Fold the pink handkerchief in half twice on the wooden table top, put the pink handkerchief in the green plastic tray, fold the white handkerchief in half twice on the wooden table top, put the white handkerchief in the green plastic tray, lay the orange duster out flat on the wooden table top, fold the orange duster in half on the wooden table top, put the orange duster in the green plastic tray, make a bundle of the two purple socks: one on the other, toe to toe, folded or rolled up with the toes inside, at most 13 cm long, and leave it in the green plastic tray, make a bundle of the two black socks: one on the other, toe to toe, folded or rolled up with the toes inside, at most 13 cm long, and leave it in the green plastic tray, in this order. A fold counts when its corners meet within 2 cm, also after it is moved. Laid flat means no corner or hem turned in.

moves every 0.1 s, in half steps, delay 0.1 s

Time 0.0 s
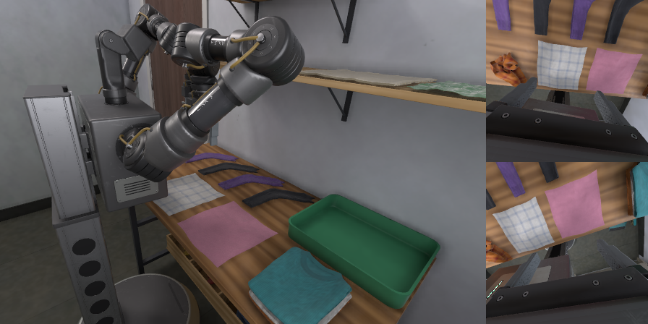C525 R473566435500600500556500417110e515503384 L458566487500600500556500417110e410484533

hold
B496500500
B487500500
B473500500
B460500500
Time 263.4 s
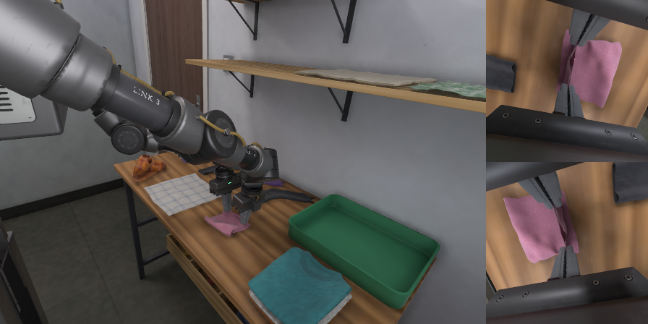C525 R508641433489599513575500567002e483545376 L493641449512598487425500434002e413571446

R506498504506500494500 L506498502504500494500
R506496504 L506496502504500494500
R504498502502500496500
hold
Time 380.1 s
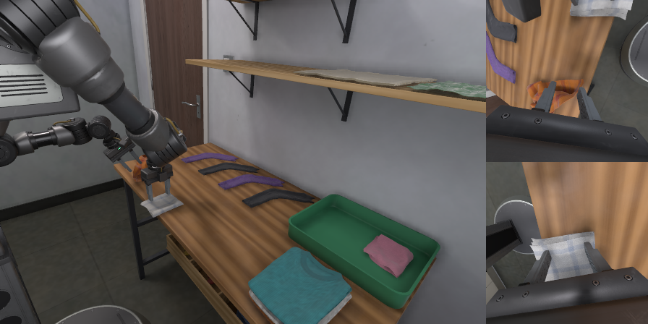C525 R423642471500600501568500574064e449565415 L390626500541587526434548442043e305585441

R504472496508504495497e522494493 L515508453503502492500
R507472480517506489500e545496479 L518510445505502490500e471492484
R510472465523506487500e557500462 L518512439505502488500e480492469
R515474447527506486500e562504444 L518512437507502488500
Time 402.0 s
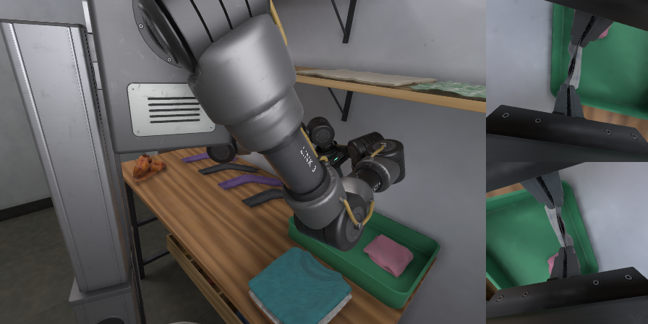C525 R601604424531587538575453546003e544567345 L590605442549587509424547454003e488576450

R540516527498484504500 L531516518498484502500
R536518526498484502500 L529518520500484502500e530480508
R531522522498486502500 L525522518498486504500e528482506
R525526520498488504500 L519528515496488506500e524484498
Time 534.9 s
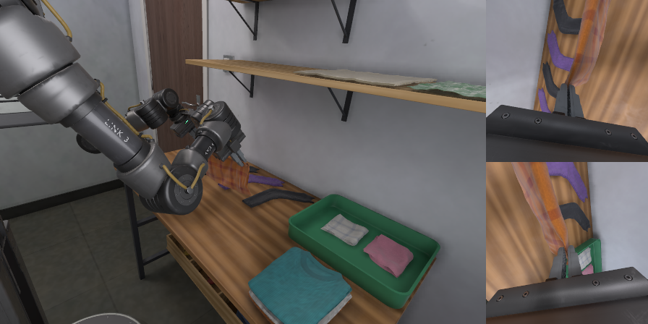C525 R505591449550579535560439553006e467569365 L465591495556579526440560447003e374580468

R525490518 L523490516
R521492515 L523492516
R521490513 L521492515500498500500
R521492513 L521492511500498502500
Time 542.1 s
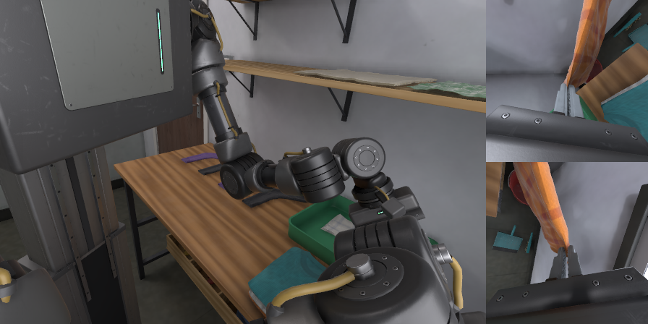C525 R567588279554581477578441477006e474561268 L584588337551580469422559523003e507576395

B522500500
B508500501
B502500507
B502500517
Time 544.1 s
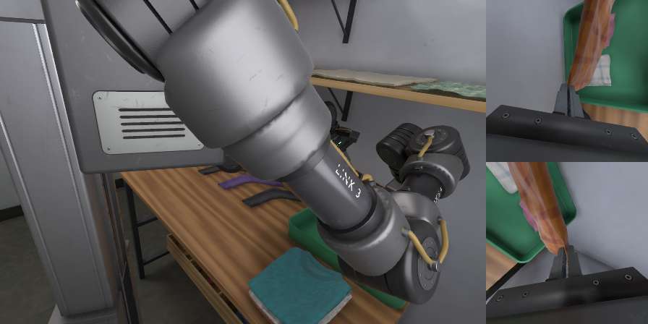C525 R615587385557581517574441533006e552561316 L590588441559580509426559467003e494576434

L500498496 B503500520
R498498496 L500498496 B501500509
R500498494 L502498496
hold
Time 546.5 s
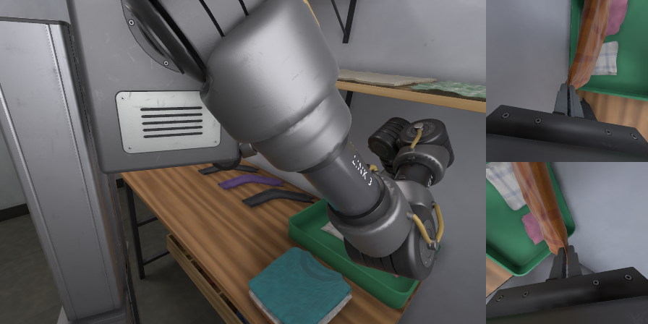C525 R615587395555581521571441538006e556561323 L586588450559580513428559462003e491576437

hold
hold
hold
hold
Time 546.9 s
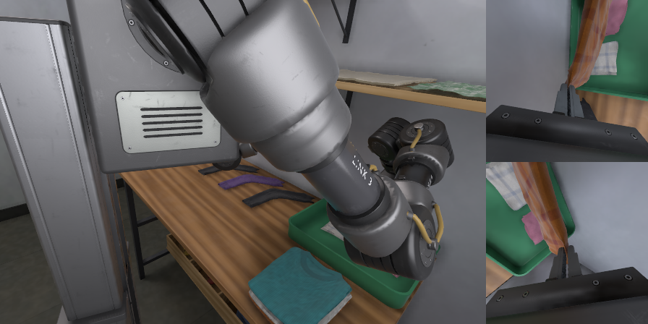C525 R615587395555581521571441538006e556561323 L586588450559580513428559462003e491576437

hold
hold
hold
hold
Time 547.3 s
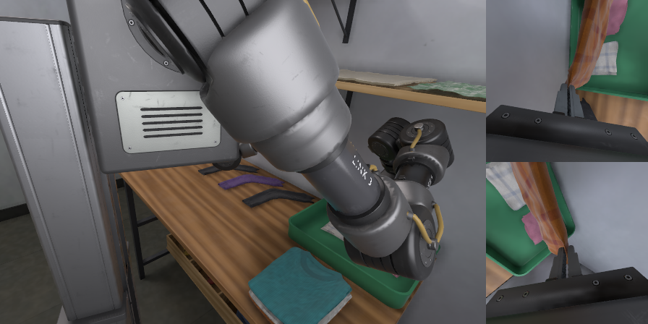C525 R615587395555581521571441538006e556561323 L586588450559580513428559462003e491576437

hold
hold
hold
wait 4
R506504502500498500500 L502504500500498500500
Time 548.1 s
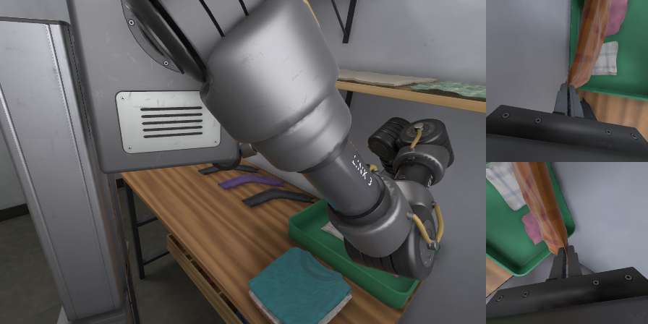C525 R615587395555581521571441538006e556561323 L586588450559580513428559462003e491576437

R512508505500496502500 L506508500500496502500
R518512507500494502500 L510512501500494504500
R519514509500494502500 L512514503502492504500
R523516510498494502500 L512516503502490504500
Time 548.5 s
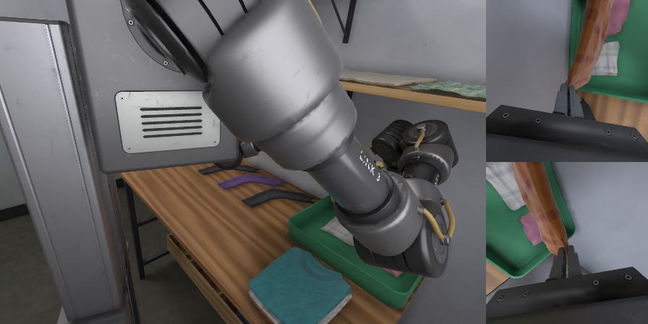C525 R617589396554581522571442540006e559559322 L587589450557581515428557460003e492575437

R527518510498492504500 L514518503502490504500
R531520512498490504500 L516520501500488504500
R533524514500490504500 L516524501500488506500
R535526514500490504500 L518524501502486506500
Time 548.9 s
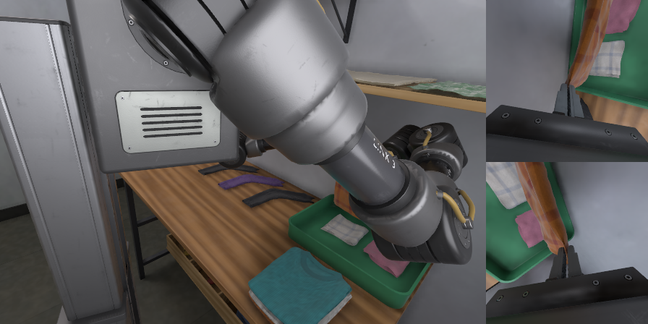C525 R623593399551583524570444545006e563554321 L590593450553582520430556455003e495574437

R537526514498488504500 L520526501502486506500
R537524514498488504500 L520526501502486506500
R535522514500488504500 L518524501502488506500
R533520514500490504500 L518520501502488506500
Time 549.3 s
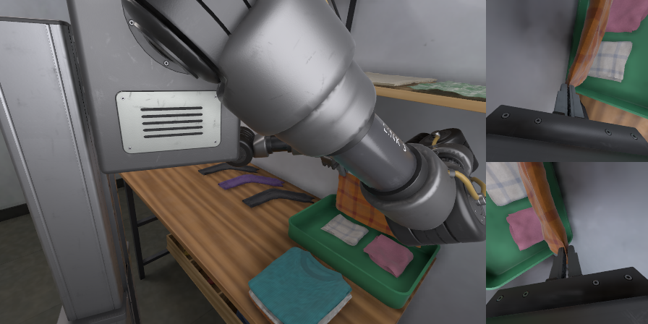C525 R631598402546585526568447551006e568548324 L594599451547585525432553449003e500571434

R529520512498492504500 L514520501500490506500
R525516512498492502500 L514516501500490504500
R521514509500494502500 L510516501500492504500
R518512507500494502500 L508512503502492502500
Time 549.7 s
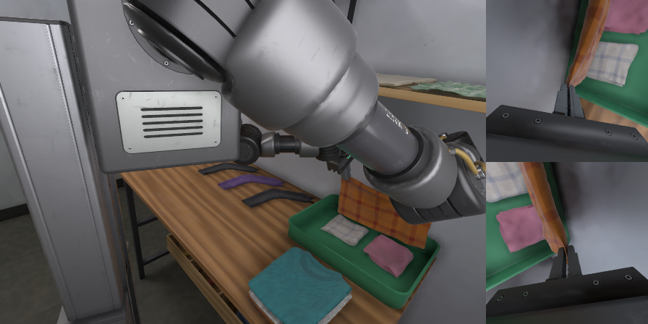C525 R637602404543586528566449556006e570542330 L598603451542586529434551444003e505568431

R516508505500496502500 L506508500502494502500
R508506505 L504504498
L502502500
hold
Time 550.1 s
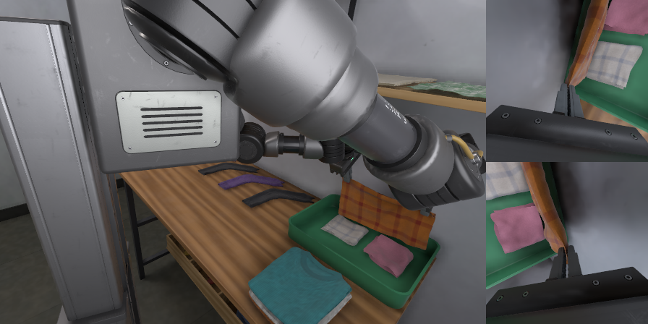C525 R639604405541587529565450557006e571539334 L599604451540586531435550443003e507566429

hold
hold
hold
hold
hold
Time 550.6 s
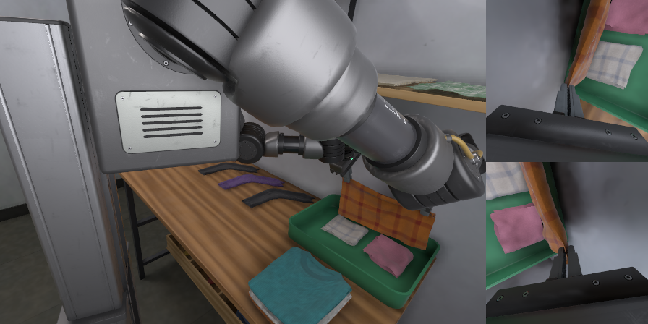C525 R639604405541586529565450557006e571539334 L599604451540586531435550443003e507566429

hold
hold
hold
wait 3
R494502496 L494502496
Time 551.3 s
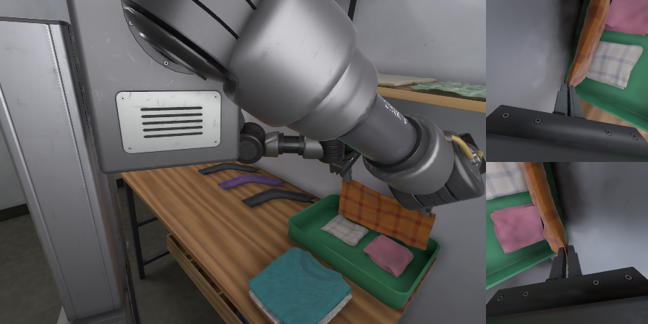C525 R639604405541586529565450557006e571539334 L599604451540586531435550443003e507566429

R489506491 L489506491500498502500
R485508487498500502500 L485510487
R485510487 L485510487500500502500
R483512487 L485512485500500502500
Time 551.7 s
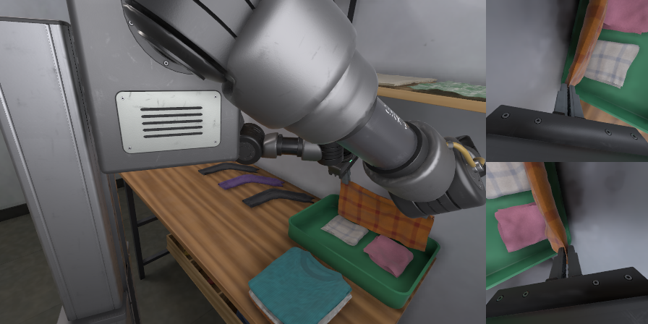C525 R637605404540587529565451557006e570541332 L597606449539587531435550442003e506567429

R483514485 L485512487500500504500
R483514485498500502500 L483516485498498504500
R483520485 L481518485498498504500e491506487
R483524485498498504500 L481524483498500504500
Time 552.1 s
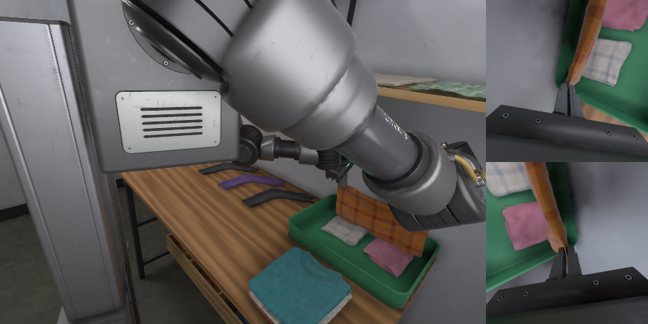C525 R634608401540588528566452558006e569544328 L593609446537588531434548442003e505568429

R481528483498500504500 L481526485498500504500
R479530483496500504500 L481532483498500504500
R479534483496500504500 L479534483498498504500
R479536483 L479536481498498504500e480514499
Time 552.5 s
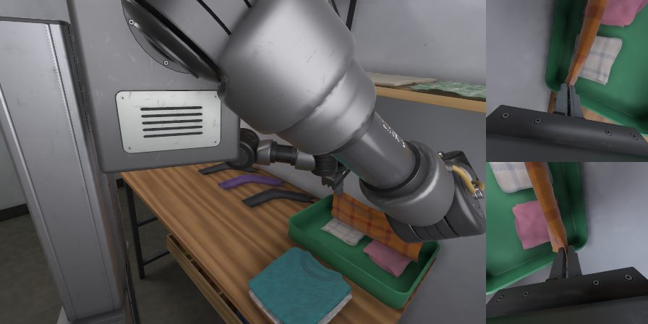C525 R630614397537589526567455559006e568547325 L590615443534589529433545441003e502570426

R479540481498500504500 L479538481498500504500e478516507
R477538481496500504500 L477538481496500506500e476516506
R475536480496500506500 L475536480496500506500e478514499
R475536478496500506500 L475534480494500506500e480512497
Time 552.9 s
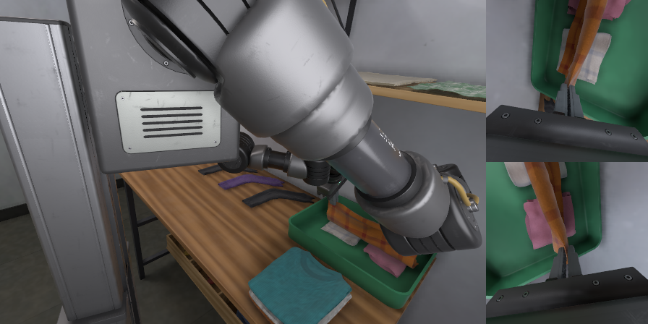C525 R625623393535591524568458560006e565552322 L585623439531591528432541440003e497573426

R477534479494500506500 L475536478494500506500e478512499
R475532478494500506500 L477532479494500506500e480510503
R475532480494500508500 L475532478496500506500e480512505
R477530481496500506500 L477530481496500506500e482510503
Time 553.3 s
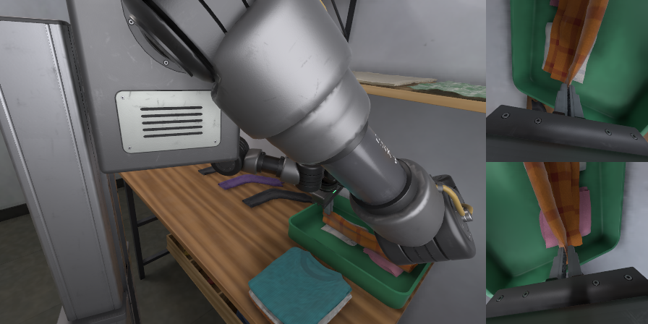C525 R621629389531593521569463562006e563553321 L580629435527593524430537438003e494575426

R479528483496500506500 L479528483494500506500e484510503
R481526483496500506500 L481526485494500506500e486508499
R483524485496500506500 L483524485496500506500e488506497
R485522487496500504500 L485522487496500506500e490504495
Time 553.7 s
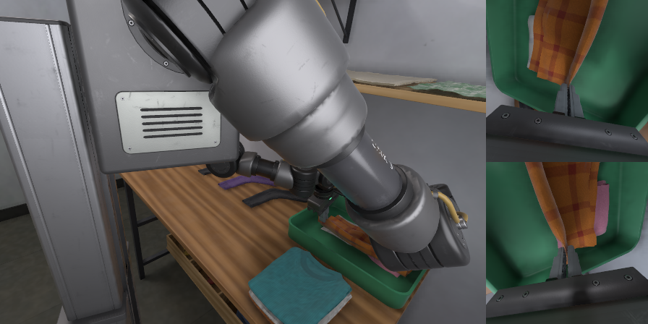C525 R617634386527595518571468563005e562556320 L576635431524595521429532437002e491577426

R487520489496500504500 L487520489496500504500e490504497
R489518489496500504500 L487518489496500504500e490504497
R489516489496500504500 L489518491496500504500e492504497
R489516491496500504500 L491516491496500504500e494502498
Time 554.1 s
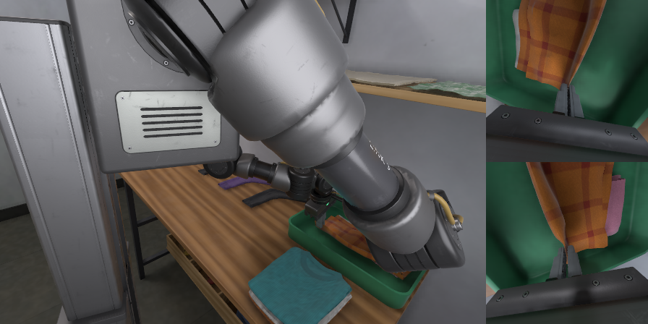C525 R614638383525596515572472563005e561556321 L574639429521596519428528436002e489577425

R490514493498500504500 L493514492e496502500
R494510496 L494508496498500502500
hold
hold
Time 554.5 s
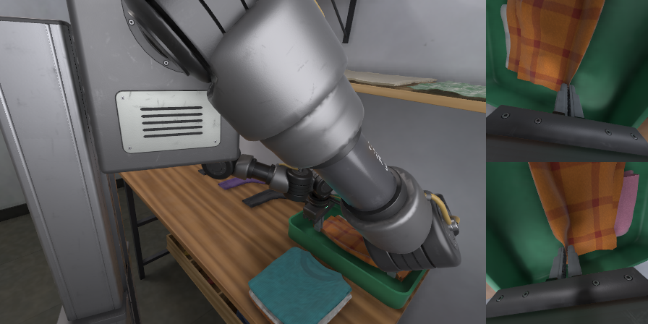C525 R613641382523596514572474564005e560557321 L572641428519597517428526436002e488578425

hold
R502494502 L502494502502500500500
R504490504500500498500 L506488504502500498500
R508486506502500498500 L509484509502500496500
R508488505502500498500 L511482509502500496500
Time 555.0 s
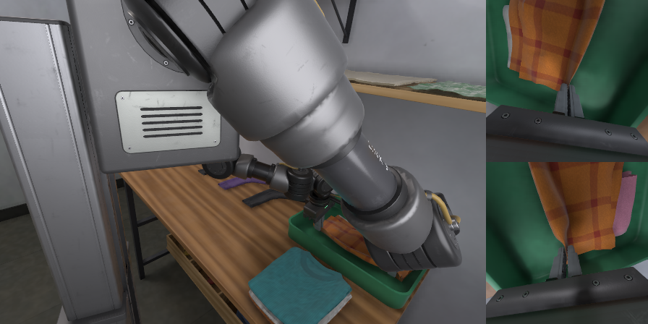C525 R613640382523596514572473564005e561557321 L573640428520596518428527436002e488578426

R508484506502500496500 L511480511504500496500
R508484506502500496500 L513478511504500496500
R509482509504500496500 L513476513504500496500
R511480509504500496500 L515474513504500496500
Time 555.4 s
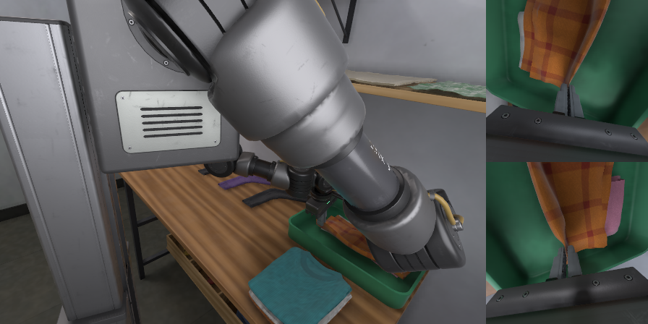C525 R615637384525595515572471563005e561556320 L575636430523595520429530437002e489577428

R511478511504500496500 L517470515504500494500
R513476511504500496500 L521468517504500494500
R513476513504500494500 L521468519506500494500
R515474515504500494500 L523466519506500492500
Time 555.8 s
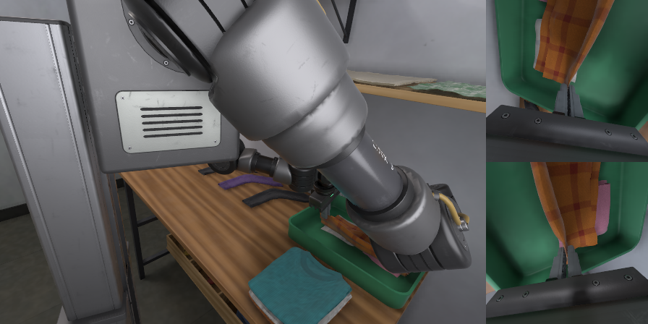C525 R617632386528594518571467562005e562555319 L579630434526594523430535438002e492576433

R515474515504500494500 L523464519506500492500
R515474515504500496500 L523464519505500492500
R513474513504500496500 L525464522506500494500
R513476515504500496500 L525466522506500494500
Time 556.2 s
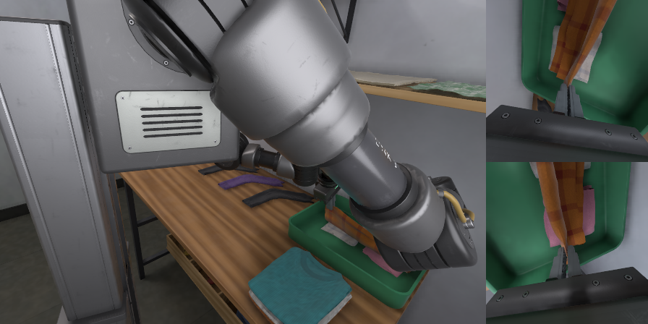C525 R620628388531593521570463561005e563554320 L583623437530591527432541439002e494575436

R513478513504500494500 L525470520506500494500
R513480513 L523474519504500494500
R513480511502500496500 L521476519504500494500
R513482513502500496500 L521478519504500494500
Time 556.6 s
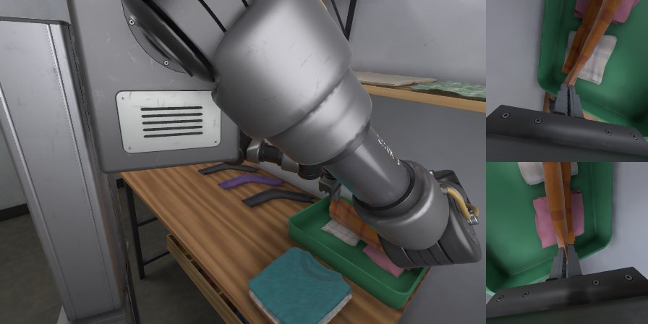C525 R623623391534591523568459560005e564553320 L588617441534589530433545441002e497572439

R509486513502500496500 L521482517504500494500
R509488511502500496500 L519484515
R507488508502500498500 L517486515502500496500
R507490508502500498500 L515486513502500496500
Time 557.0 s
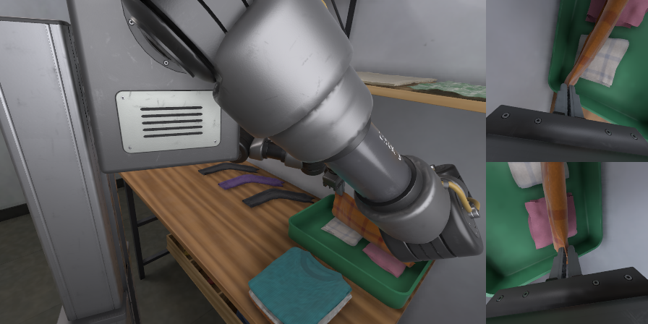C525 R625620394536590525567456560005e565552321 L592613445537587533435549442002e499570441

R507490508502500498500 L513490511
R506492506502500498500 L511492511502500498500
L508496506
hold
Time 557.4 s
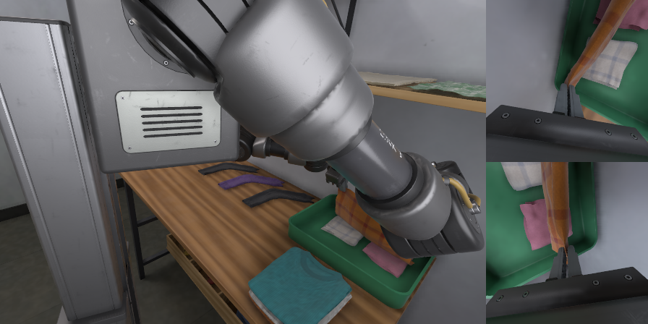C525 R627618395537589526567455559005e566551322 L595611447538586534436551443002e501569441

L500498500
hold
hold
hold
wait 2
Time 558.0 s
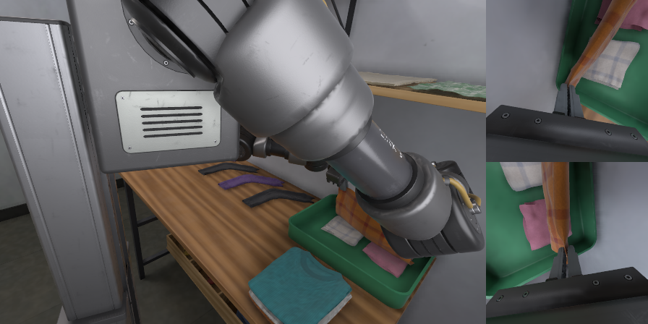C525 R627618395537589526567455559005e566551322 L596611448538586534436551443002e501569441

R502500500 L504504500502500498500
R504502502 L510508503
R506504502502500498500 L512510503502500498500
R506506502 L512512503502500496500
R502508498 L508516501
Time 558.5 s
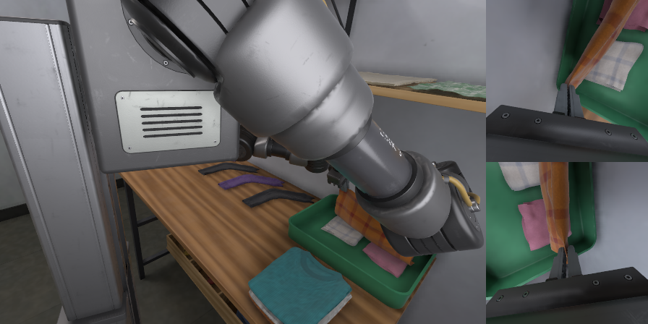C525 R627619396538589527567454559005e566551322 L597612448539585535436552444002e502569440

R500508498 L504518498502500498500
R496512494 L498522496502500498500
R493514492 L492526494e493508484
R489516491498500502500 L489528489500500500500
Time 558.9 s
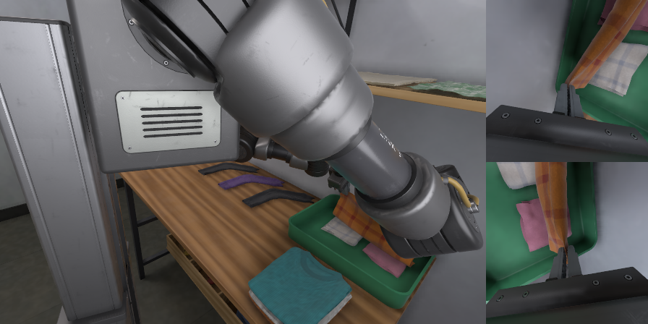C525 R627621395538588527567454558005e565552322 L598617448541584536437555444002e501570437

R489516489 L487528487
R487518489498500504500 L487524487498500502500
R487520487496500504500 L487524489
R487516489 L487522489496500504500
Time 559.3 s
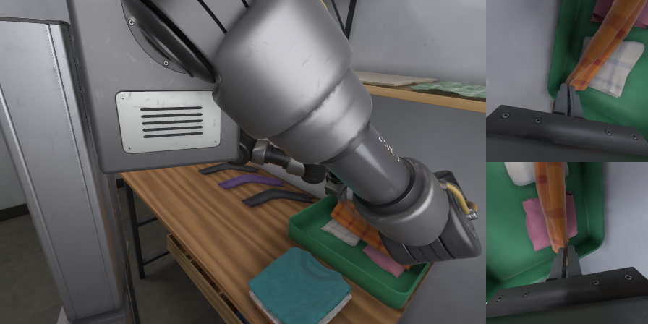C525 R626624393537589526567455559005e564553321 L596622446540584536437554444002e500571435

R489516489498500502500 L485520491
R491514489498500502500 L487514491498500504500
R491512491498500502500 L489512491
R490510493498500502500 L491512491498500502500
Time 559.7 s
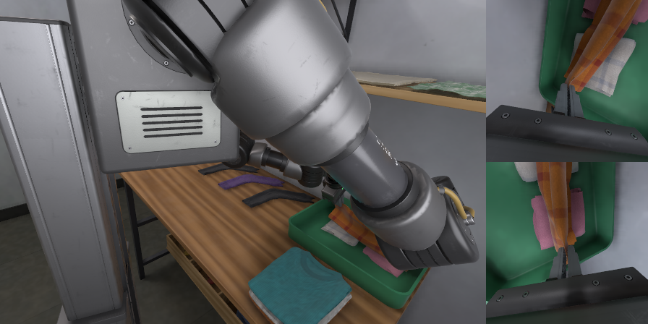C525 R623627391535590524568458560005e563554320 L593626444538586534436551443002e498572434

R492508494498500502500 L490510493
R496506496
R498502498
hold
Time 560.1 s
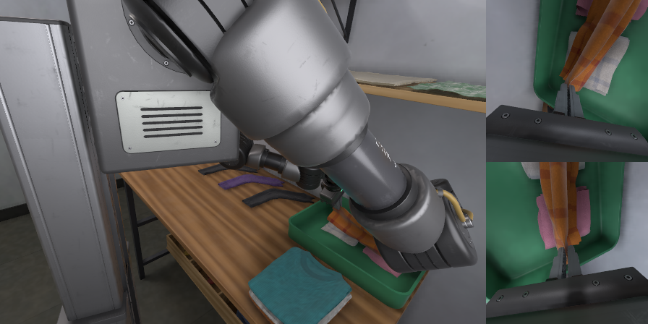C525 R622629390534591523568459560005e563555319 L592627442538586533435550443002e497573433

hold
L500500500
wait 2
R502494502 L502494502
R504488504 L504486504
R508482506502500498500 L506482506
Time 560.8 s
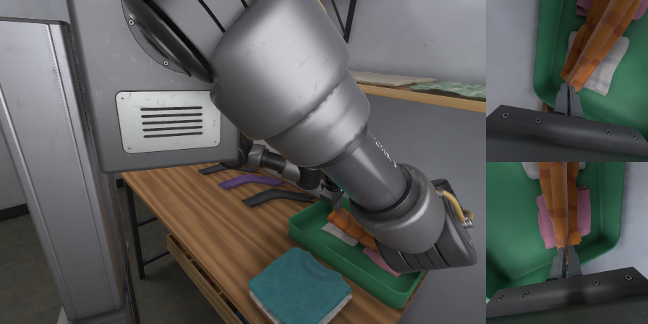C525 R622629390534591523568459560005e563555319 L592627442538586533435550443002e497573433

R507482508 L505482508
R507480508502500498500 L505480508502500498500
R507476510502500498500 L507476508
R511474511502500498500 L507472508502500498500
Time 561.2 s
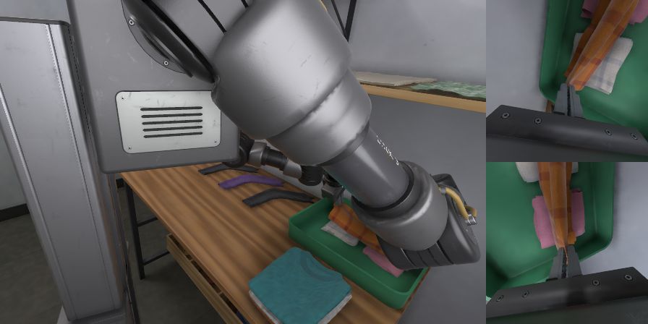C525 R623625391535591524568458560005e564554320 L593623444538586534435551443002e498572435

R513472511502500496500 L509470509
R515470513 L509470511502500498500
R515468515502500496500 L509468511
R517464517504500496500 L507462510502500498500
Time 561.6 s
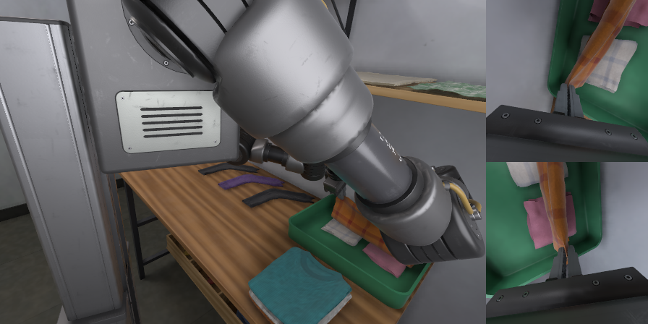C525 R626620393537589525567456559005e565552321 L595618446539585535436552444002e500571438

R519462517504500496500 L507458508
R521460517504498496500 L505458508502500498500
R521462519504500494500 L505460508
R521468517504500494500 L507466508
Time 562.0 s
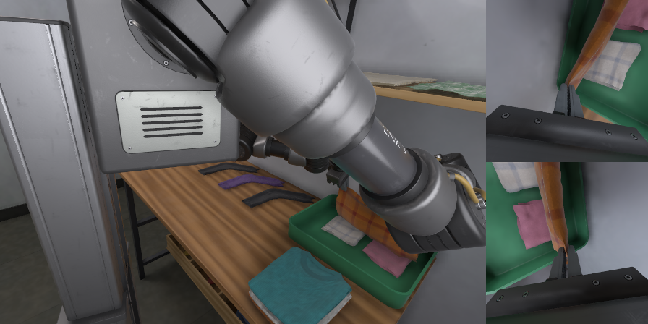C525 R630612397539588528566452558005e567549322 L596610447540585536436553444002e502569442

R521476519504500494500 L508476506500500498500
R521488517504500496500 L507486508
R523496519504500496500 L509494511
R521500519504500496500 L509500511502500498500
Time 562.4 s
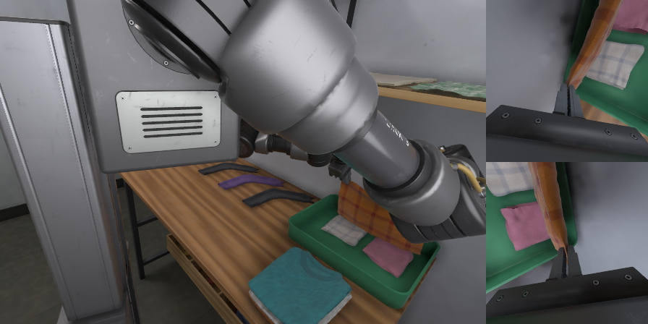C525 R634607401542586530564448557005e569546325 L598605449541584536437554444002e503567444

R519502517502500496500 L509502509
R517502515502500496500 L509504509
R517502515502500496500 L509504509
R515504513502500496500 L509506509
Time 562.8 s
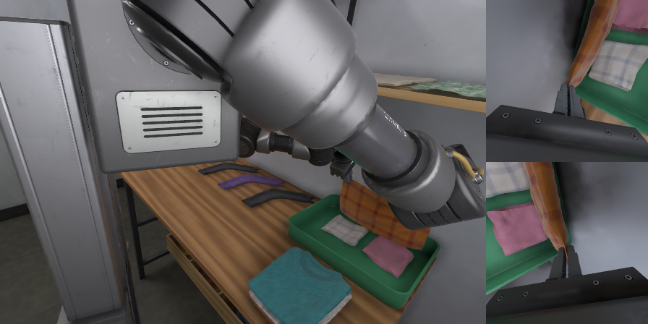C525 R638608404544584532563446556005e569544329 L600605451541583537438555445002e504567443

R513504511 L507504508502500498500
R508502506 L504504504
hold
hold
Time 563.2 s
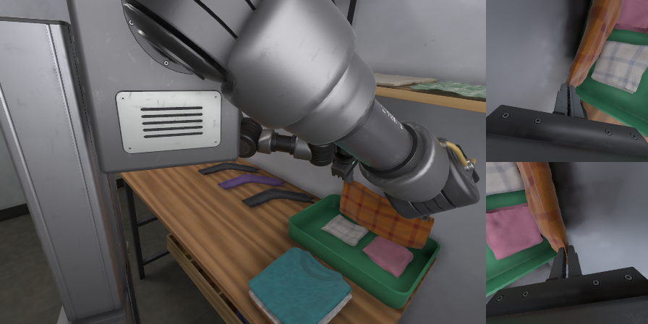C525 R641609407545583533562444555005e569542333 L601606453542583537438556445002e505567443

hold
R500500500
hold
hold
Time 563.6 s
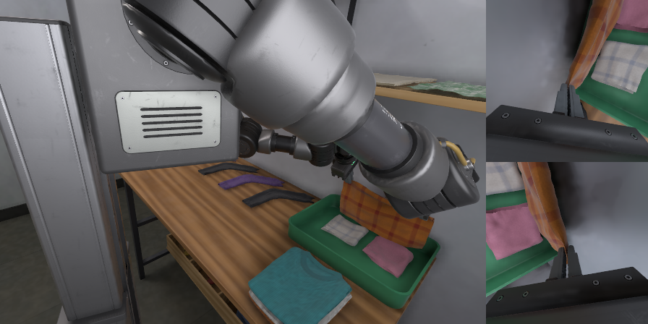C525 R641609406545583533562444555005e569542333 L601606453542583537438556445002e505567443

hold
hold
hold
hold
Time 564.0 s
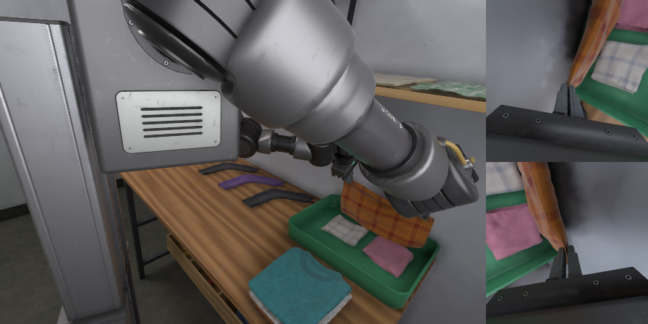C525 R641609407545583533562444555005e569542333 L601606453542583537438556445002e505567443

hold
hold
hold
hold
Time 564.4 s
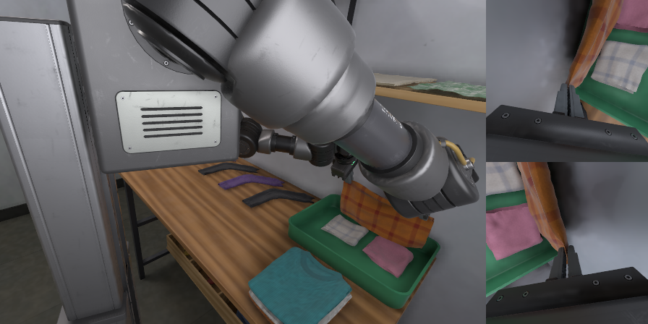C525 R641609407545583533562444555005e569542333 L601606453542583537438556445002e505567443

hold
hold
hold
hold
R500504500 L500504502
